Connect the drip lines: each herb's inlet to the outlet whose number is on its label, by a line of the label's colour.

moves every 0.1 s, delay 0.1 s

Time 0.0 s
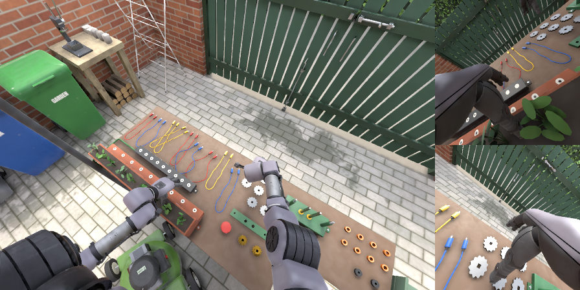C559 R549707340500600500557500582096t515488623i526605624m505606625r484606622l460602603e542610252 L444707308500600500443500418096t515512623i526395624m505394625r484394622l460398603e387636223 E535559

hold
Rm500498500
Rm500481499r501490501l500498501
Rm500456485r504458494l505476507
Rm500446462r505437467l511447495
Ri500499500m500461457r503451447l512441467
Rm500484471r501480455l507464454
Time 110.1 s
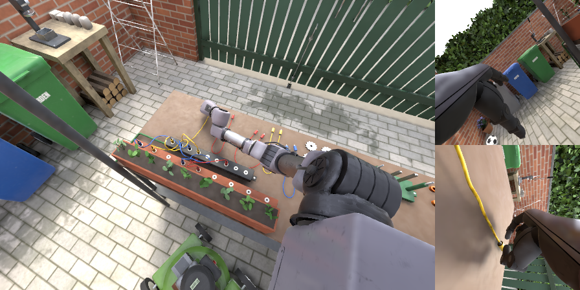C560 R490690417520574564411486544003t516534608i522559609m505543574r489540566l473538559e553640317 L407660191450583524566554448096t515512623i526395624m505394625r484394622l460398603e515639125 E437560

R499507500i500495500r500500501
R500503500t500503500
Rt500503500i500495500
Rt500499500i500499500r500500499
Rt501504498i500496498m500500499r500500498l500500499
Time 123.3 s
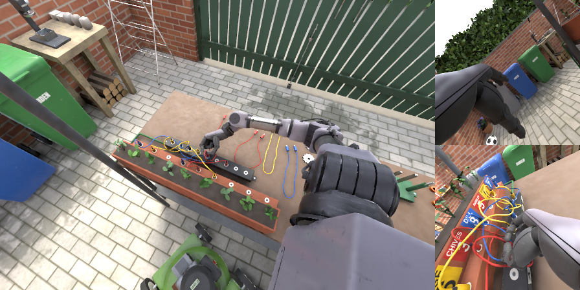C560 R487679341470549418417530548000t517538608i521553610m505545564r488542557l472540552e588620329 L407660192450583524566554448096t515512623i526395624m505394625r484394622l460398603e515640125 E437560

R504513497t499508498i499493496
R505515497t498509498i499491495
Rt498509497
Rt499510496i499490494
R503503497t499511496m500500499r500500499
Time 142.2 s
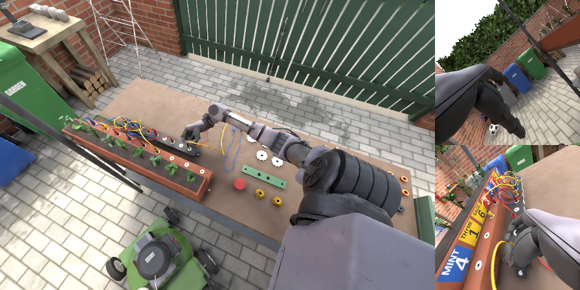C560 R464675351469549419417527549000t514538608i521552610m505544567r488542559l473539554e562633326 L407660192450583524566554448096t515512623i526395624m505394625r484394622l460398603e515639125 E437560

Rm500500499r500500499l500500499
R500500500500500499500
R500502501498500497500
R499504501496500494500
R499506500
R500507500
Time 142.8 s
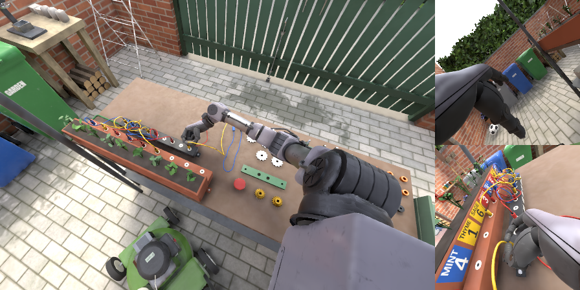C560 R465676352470549418418531548000t514538608i521552610m505544566r488542558l473539553e560633326 L407660192450583524566554448096t515512623i526395624m505394625r484394622l460398603e515639125 E437560

R501507499
R500507499
R500508499
R501509499t502505498m500500499
R502510498t501506498i499494496l500501499
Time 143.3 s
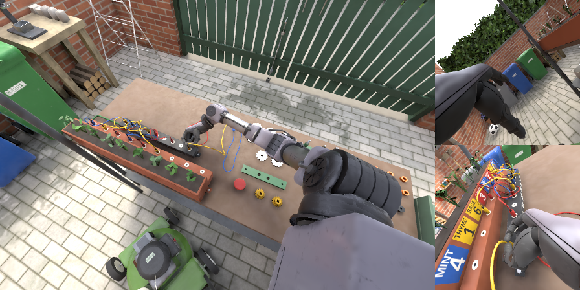C560 R464679351472548417419533547000t515538608i521552610m505544566r488542558l473539553e558634325 L407660192450583524566554448096t515512623i526395624m505394625r484394622l460398603e515640125 E437560

R502510498t501507498
R502508498t501508498i499493496r500501499
R502507498t501509497i499492495
R502502498
R501497499t501510496i499491494m500501499
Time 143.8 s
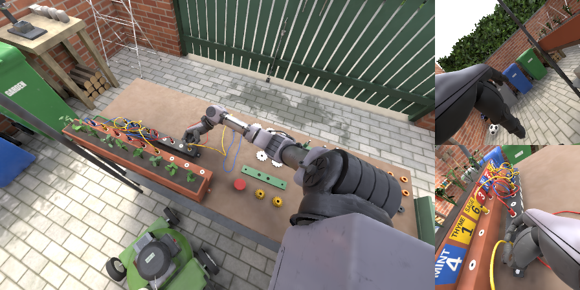C560 R464681351471548417419533548000t516537607i521552610m505544565r488542557l472540552e558635325 L407660192450583524566554448096t515512623i526395624m505394625r484394622l460398603e515640125 E437560

R501496500t501510496
hold
Rt502510495i499490493m500500499r500500499l500500499
R500499500
hold
R500500500t503506497i500494495m500500502r500499502l500500502
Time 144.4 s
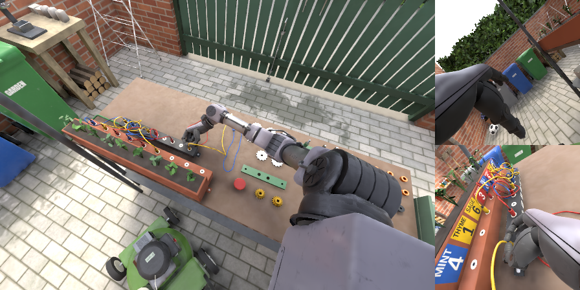C560 R465680351472548417419534548000t514539608i521552610m505545563r488543556l472540551e558634325 L407660191450583524566554448096t515512623i526395624m505394625r484394622l460398603e515639125 E437560

R500500501t502499499i500502498m500499507r500498506l500498505
Rt502494501i501507500m500499508r500498508l501498506
R501498503t502493501i501508500m500500506r500498507l500498506
R503492505t501494501m500500505r500500504
R507484509501500499500t499498500i500502500r500500502l500500502
R515477519509499496500t499500500
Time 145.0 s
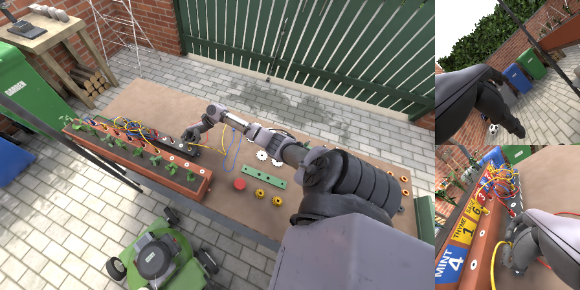C560 R465679352472548417419534548004t516533608i522560609m505544572r489540565l473537558e559633326 L407660191450583524566554448096t515512623i526395624m505394625r484394622l460398603e515639125 E437560

R524474529519498493500
R530478534526498490500
R532485533529498489500
R531491531529498489500
R531495530529497488500
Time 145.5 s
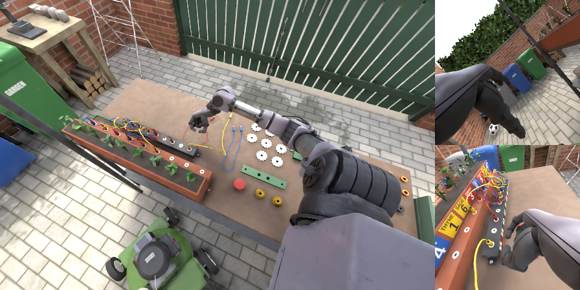C560 R478669368482577439422526556005t515532608i522561609m505544575r489540566l473537560e572623334 L407660192450583524566554448096t515512623i526395624m505394625r484394622l460398603e515639125 E437560

R531499530530497488500
R531501529530498489500
R531504528529498489500
R530506527529497488500
R530509527530497488500
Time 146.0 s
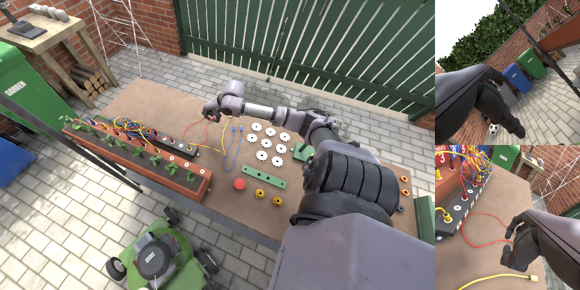C560 R495669385502599487423510563005t515532608i522561609m505544575r489540566l473537560e584615335 L407660192450583524566554448096t515512623i526395624m505394625r484394622l460398603e515639125 E437560

R529511526530498489500
R529514525529498489500
R527516523527498489500
R525518521526498490500
R521519517522499491500
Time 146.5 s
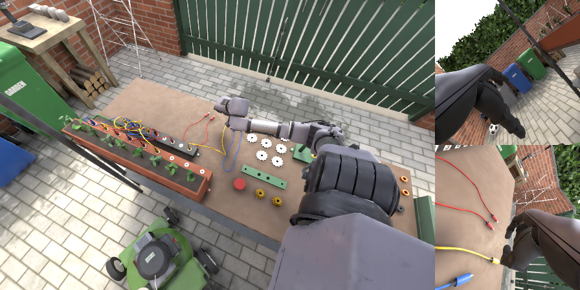C560 R511674401522590539420493560005t515532608i522561609m505544575r489540566l473537560e589622327 L407660192450583524566554448096t515512623i526395624m505394625r484394622l460398603e515639125 E437560

R516521513516499494500
R510519509510499496500
R505515505
R502509502
R501504500
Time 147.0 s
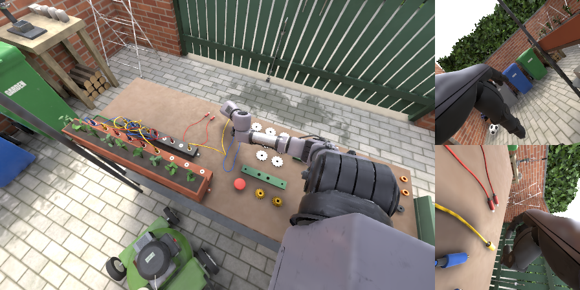C560 R518683408529574560418487556005t515532608i522561609m505544575r489540566l473537560e587631318 L407660192450583524566554448096t515512623i526395624m505394625r484394622l460398603e515639125 E437560

hold
R500500500
hold
hold
hold
R500510499501498500500
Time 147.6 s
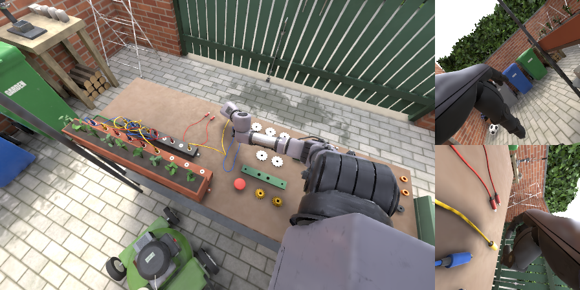C560 R518684408529574560418487556005t515532608i522561609m505544575r489540566l473537560e587631318 L407660192450583524566554448096t515512623i526395624m505394625r484394622l460398603e515639125 E437560

R500520499501496500500t500502500i500498500
R500524498500495500500t501502499i500498499m500500499
R500520499500496500500t501505498i500496498m500500497r500500498l500500498
R501513499t500502500i500498500m500499500r500501500l500501500
R500507500t500503501i500497501m500500501r500500501l500500501
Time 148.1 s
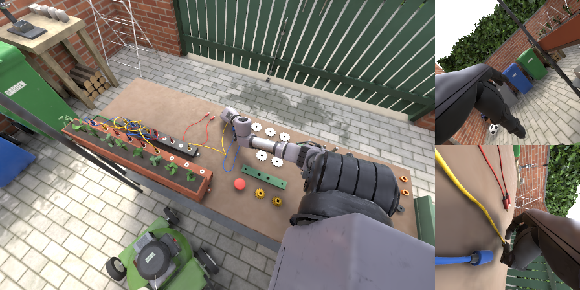C560 R518693408525574562415487551000t516536607i522558608m505544573r489540565l473538559e584635315 L407660192450583524566554448096t515512623i526395624m505394625r484394622l460398603e515639125 E437560

Ri500497501r500500501l500500501
R500501500t500503500i500496500
Rt500504500i500496500
Rt500501499i500498499
R500499500t501506497i500494497m500500498r500500498l500500498
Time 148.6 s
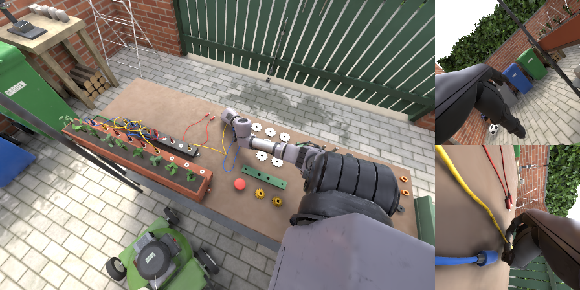C560 R518693408525574563415486550000t516538609i522555610m505544574r489540566l473538560e584635314 L407660192450583524566554448096t515512623i526395624m505394625r484394622l460398603e515639125 E437560

R499492499t501510495i499491495m500500497r500500497
R495482496499500501500t501507496i499493496m500500497r500500497l500500497
R486469488495500502500t501504498i499495497m500500497r500500497
R475461479490501504500t502504498m500500497r500500497l500500498
R465460470485501505500m500500497r500500497l500500498
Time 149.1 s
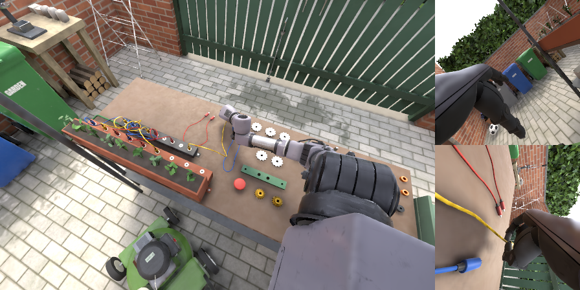C560 R514684404523577559415487551000t514539608i521554610m505544570r489540562l473538556e587633316 L407660192450583524566554448096t515512623i526395624m505394625r484394622l460398603e515639125 E437560

R459462464481501507500t502506498i500494497m500500497r500500497l500500498
R457466462479501508500t502507497i500493496m500500497r500501497l500500498
R456470461477502508500i499492495m500500497l500501498
R454473459476502509500t502509496i499491494m500500497r500501498l500501498
R454475459475502509500t502510495i499490493r500501498l500501498
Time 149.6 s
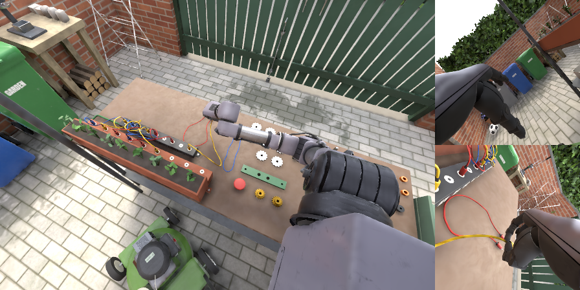C560 R493667384513595527418495557000t514540608i521554610m505544565r488541558l473538553e581631321 L407660192450583524566554448096t515512623i526395624m505394625r484394622l460398603e515639125 E437560

R454476458473502510500m500501498
R455479459472502511500i499490494r500501499l500501499
R454482459470502511500
R456485460469502511500
R460489462470503512500
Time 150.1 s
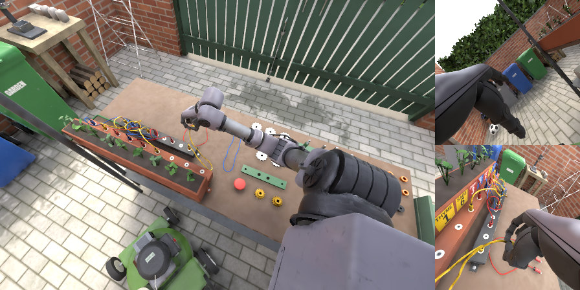C560 R468656360495598479419509558000t514540608i521554610m505545563r488543556l472540551e561636322 L407660192450583524566554448096t515512623i526395624m505394625r484394622l460398603e516640125 E437560

R463493463469503512500t503508497i500492495
R467500467469503512500t502504498i499495497m500500501r500500501
R471507470469503512500m500499503r500499503l500500502
R478516476471503511500
R483526481473503510500t502504498m500499504r500499503l500499503
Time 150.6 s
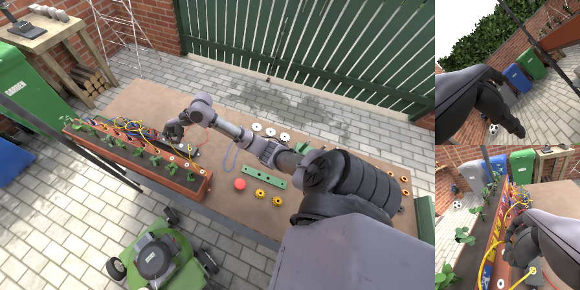C560 R450655340476569432418523553000t514540608i521554610m505544565r488542558l472540552e551638320 L407660192450583524566554448096t515512623i526395624m505394625r484394622l460398603e515640125 E437560

R490532489482502507500
R496533496491502504500
R499524500
R500513501
R500505501
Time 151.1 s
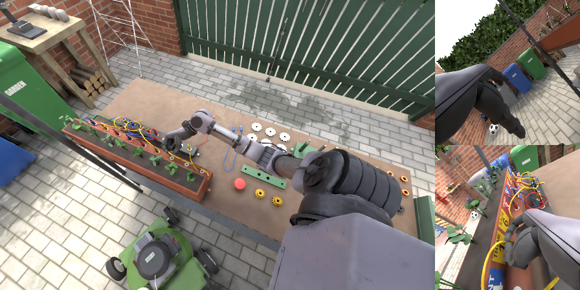C560 R446667335469550419417527549000t514540608i521554610m505543568r488541560l473539555e550641316 L407660191450583524566554448096t515512623i526395624m505394625r484394622l460398603e515639125 E437560

Rr500500501
Rm500501499r500501500
Rm500501498r500500499l500500499
R500500500499500499500r500500498
R500501498492500494500r500500498l500501498
R500502497486500490500
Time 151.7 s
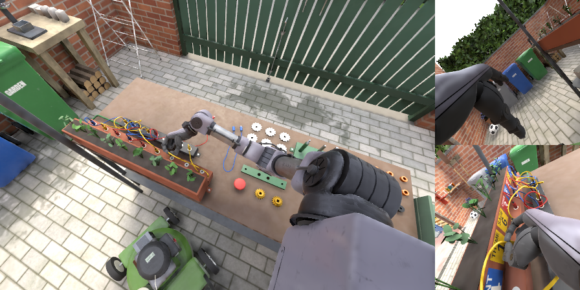C560 R446668335469550419417528549000t514540608i521554610m505544566r488541559l473539554e550641315 L407660192450583524566554448096t515512623i526395624m505394625r484394622l460398603e515639125 E437560

R500502498489500493500
R500503500496500497500
R501505500
R500505500
R501505501
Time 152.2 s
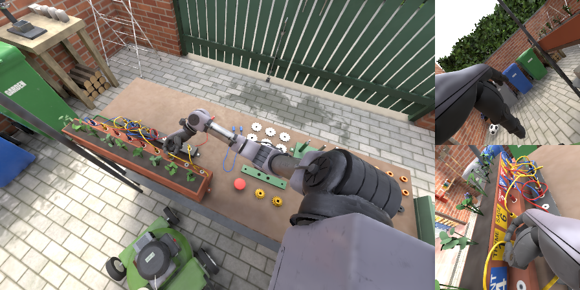C560 R446669334473541413421542544000t514540608i521554610m505544566r488542558l472540552e546641316 L407660192450583524566554448096t515512623i526395624m505394625r484394622l460398603e515639125 E437560

R501503503
R501504502
R501507500m500500499
R501509499l500500501
R502511498t502505498
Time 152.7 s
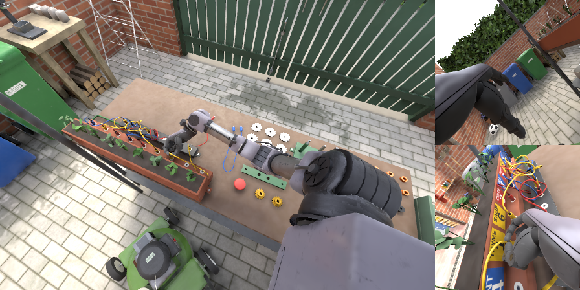C560 R446671335473541413421542544000t514539608i521553610m505544566r488542558l472540552e546641316 L407660192450583524566554448096t515512623i526395624m505394625r484394622l460398603e515639125 E437560

R503512498t502506498i500494496
R503514497t501507498
Rt500508498i499493496
R504508497t500509498i499492496l500500499
R503502498t501510497i500492495
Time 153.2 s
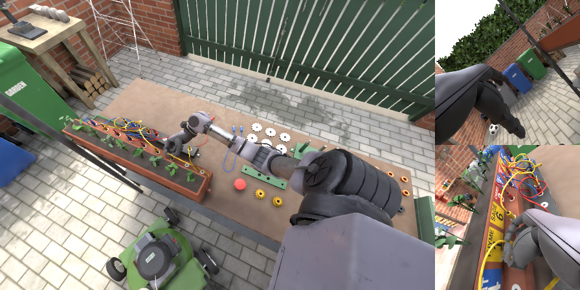C560 R446673335473541413420541544000t516538607i521553610m505544565r488542558l472540553e545641315 L407660192450583524566554448096t515512623i526395624m505394625r484394622l460398603e516640125 E437560

R503497499
R502496499t501510496i499490493m500500499r500501499l500500499
Rm500500498r500501498
Rt502509496
Rm500501499l500501499
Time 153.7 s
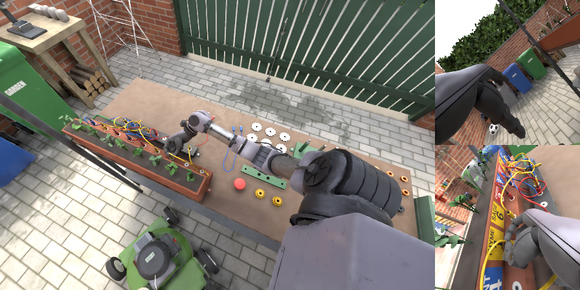C560 R447672335473541413421542544000t514540607i521554610m505544564r488543556l472540552e545641316 L407660192450583524566554448096t515512623i526395624m505394625r484394622l460398603e515639125 E437560

hold
R500500501t502505497i499493495m500500502r500499502l500499501
Rt501497500i500501498m500500506r500498506l500499504
Rt501492501i500506499m500498508r500499506l501497506
R501498503t501492501i500507500m500499508r500499506l501498506
R503492506r500499505l500499504
R505485510501500499500i500502500m500500503
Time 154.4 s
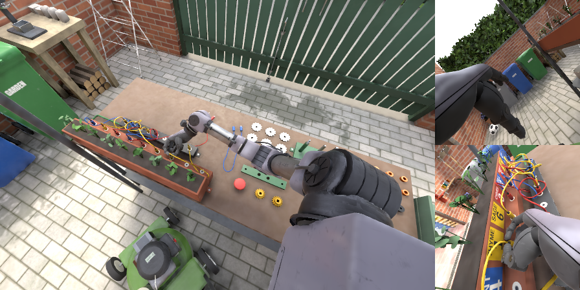C560 R447672335473541413421542544002t515534608i522559609m505543571r489541563l473537557e545640316 L407660191450583524566554448096t515512623i526395624m505394625r484394622l460398603e515639125 E437560

R511479522510500496500l500500501
R516477535519499492500
R520481543526498488500
R520488544528498487500
R520495542529498487500
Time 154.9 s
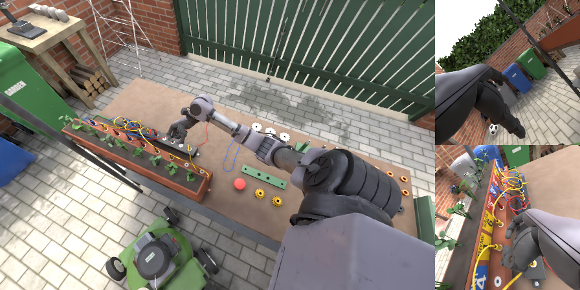C560 R453663349479563425425539553006t515532608i522561609m505543574r489540566l473537559e548635324 L407660192450583524566554448096t515512623i526395624m505394625r484394622l460398603e515639125 E437560

R520500542530498487500
R520503541530498487500
R520506540530498486500
R519508538529498486500
R518511538530498486500
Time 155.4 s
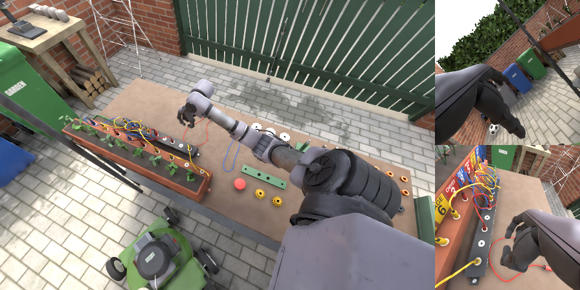C560 R465664373500595468430523568006t515532608i522561609m505543574r489540566l473537559e545635324 L407660192450583524566554448096t515512623i526395624m505394625r484394622l460398603e515639125 E437560

R518513538531498486500
R518515537530498486500
R518518536530498486500
R518521536530498486500
R517524532528498487500
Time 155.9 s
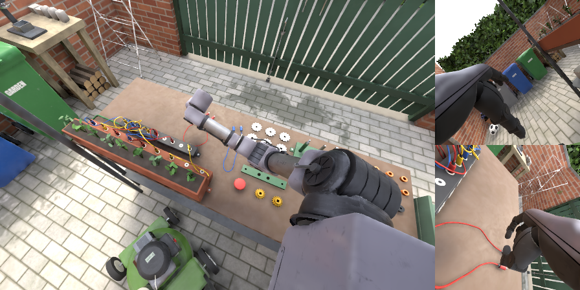C560 R474669393521597515431504573006t515532608i522561609m505543574r489540566l473537559e542639317 L407660192450583524566554448096t515512623i526395624m505394625r484394622l460398603e515639125 E437560

R514525528526498489500
R510525521519498492500
R506524513512498495500
R503517506506499497500
R502512502
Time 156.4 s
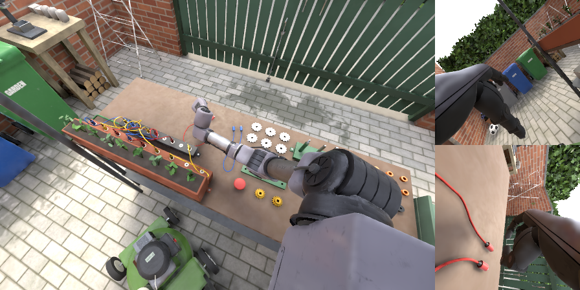C560 R482681410537576554428487569006t515532608i522561609m505543574r489540566l473537559e541642313 L407660191450583524566554448096t515512623i526395624m505394625r484394622l460398603e515639125 E437560

hold
hold
hold
hold
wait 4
R500511500
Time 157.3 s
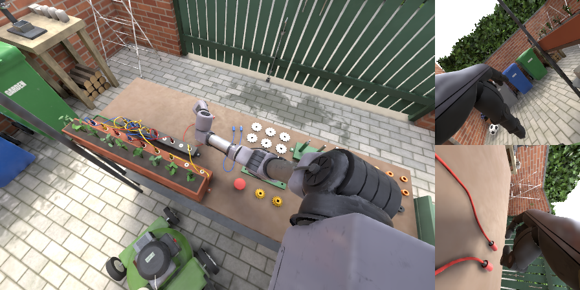C560 R483684411538574555428486568006t515532608i522561609m505543574r489540566l473537559e540642312 L407660192450583524566554448096t515512623i526395624m505394625r484394622l460398603e515639125 E437560

R499520499t500502500i500499500
R499522499t501502499
R499519499t501505498i500496498m500500498r500500498l500501499
R500512500t500502500i500498500m500501500r500501500l500501500
R500507500t500503501i500496501m500500501r500500501l500500501
